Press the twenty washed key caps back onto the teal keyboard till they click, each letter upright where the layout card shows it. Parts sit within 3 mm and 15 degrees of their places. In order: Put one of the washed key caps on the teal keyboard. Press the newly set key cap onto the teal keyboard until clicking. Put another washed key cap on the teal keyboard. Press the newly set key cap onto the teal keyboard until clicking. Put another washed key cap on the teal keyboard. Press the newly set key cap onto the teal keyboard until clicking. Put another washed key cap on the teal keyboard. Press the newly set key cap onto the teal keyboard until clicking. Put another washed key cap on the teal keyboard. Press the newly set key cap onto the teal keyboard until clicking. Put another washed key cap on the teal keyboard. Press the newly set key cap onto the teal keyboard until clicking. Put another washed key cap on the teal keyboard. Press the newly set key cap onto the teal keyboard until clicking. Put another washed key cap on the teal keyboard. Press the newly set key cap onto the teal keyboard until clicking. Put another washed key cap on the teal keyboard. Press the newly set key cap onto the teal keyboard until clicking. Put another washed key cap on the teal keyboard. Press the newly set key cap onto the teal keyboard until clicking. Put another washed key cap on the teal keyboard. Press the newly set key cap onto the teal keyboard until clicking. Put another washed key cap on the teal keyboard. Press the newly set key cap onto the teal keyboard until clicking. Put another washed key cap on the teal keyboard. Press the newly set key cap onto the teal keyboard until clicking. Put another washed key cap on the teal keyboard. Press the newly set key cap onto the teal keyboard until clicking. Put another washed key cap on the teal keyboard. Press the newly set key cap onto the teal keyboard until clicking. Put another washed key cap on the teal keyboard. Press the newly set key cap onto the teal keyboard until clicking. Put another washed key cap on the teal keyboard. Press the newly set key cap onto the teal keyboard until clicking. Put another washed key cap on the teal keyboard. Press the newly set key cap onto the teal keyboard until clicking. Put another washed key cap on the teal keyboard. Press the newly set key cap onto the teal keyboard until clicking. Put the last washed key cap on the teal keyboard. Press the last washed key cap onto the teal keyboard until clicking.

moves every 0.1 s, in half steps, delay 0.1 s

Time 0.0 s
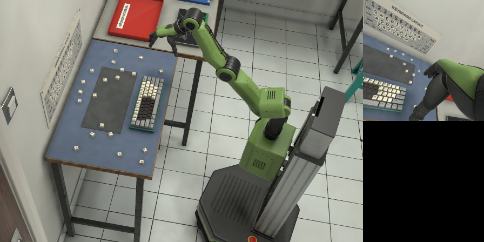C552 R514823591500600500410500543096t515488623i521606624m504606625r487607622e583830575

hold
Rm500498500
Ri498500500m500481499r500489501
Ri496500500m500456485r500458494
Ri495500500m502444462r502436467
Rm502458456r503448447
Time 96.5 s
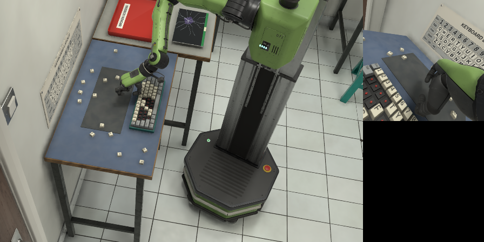C552 R478867562488599496405488473021t517522606i517572607m507544574r490540566e516782633

R430526532507464492500
R435524540505464491500
R442520548505466491500
R449514552503466490500
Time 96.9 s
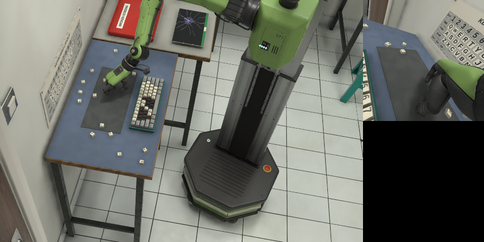C552 R463872570495600498415495448021t517522606i517572607m507544574r490540566e509771628

R457508558500466491500
R464502562499468493500
R470496570499468493500
R477490576499466493500
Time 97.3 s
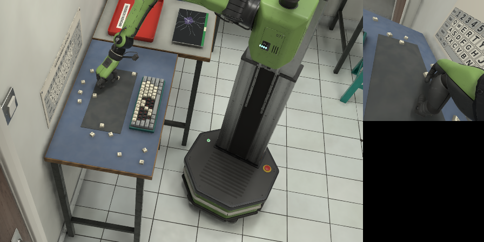C552 R455874583501600498429500429021t517522606i517572607m507544574r490540566e508769627

R483482582498466495500
R488474585497466496500
R494464590496466498500
R499456593498464499500
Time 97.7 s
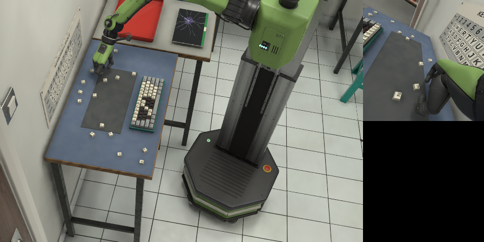C552 R451868603505600498452500412021t517522606i517572607m507544574r490540566e510771629

R505448591498464499500
R512442591498466499500
R517440589500468500500
R521438587499468502500
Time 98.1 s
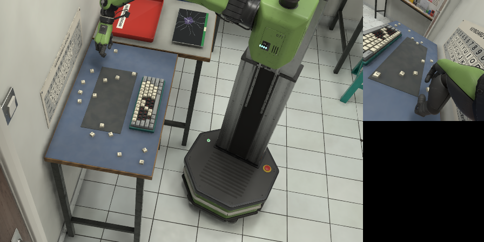C552 R453857622505600498475499403021t517522606i517572607m507544574r490540566e510771630

R526434585500468504500
R529436580500470504500
R528448561501478503500
R522464539500484500500
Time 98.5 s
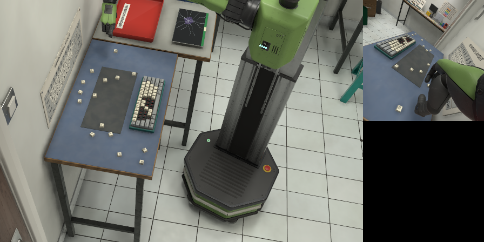C552 R458844639502600498495498400021t517522606i517572607m507544574r490540566e512771632

R512480520
hold
hold
R499500497500500500500
hold
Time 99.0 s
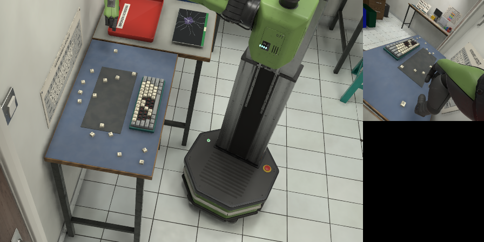C552 R459841641502600498499498400021t517522606i517572607m507544574r490540566e512770632

R501506498e500506500
R501520498e500518500
R500534500e500532500
R499544502e500542500
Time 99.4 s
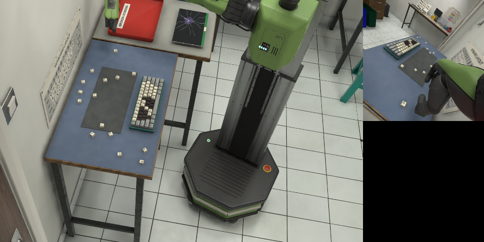C552 R459845641502600498499498400021t517522606i517572607m507544574r490540566e512774632

R499554502e502546501
R500552500e502546501
R500548500e500546500
R500546500e500544500
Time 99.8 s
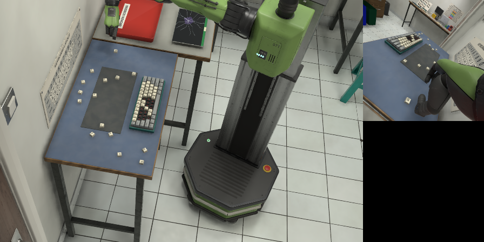C552 R459855641502600499499499400021t517522606i517572607m507544574r490540566e512782632

R498548499e500544500
R498546499e500544500
R499546502e500544500
R499546502e500544500
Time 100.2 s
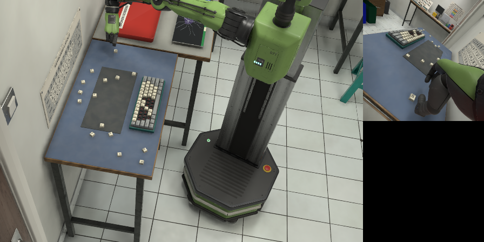C552 R459866641501600499499499400021t517522606i517572607m507544574r490540566e512794632

R500546500e500544500
R500544500e500544500
R500538500e498544499
R499526502e498534499
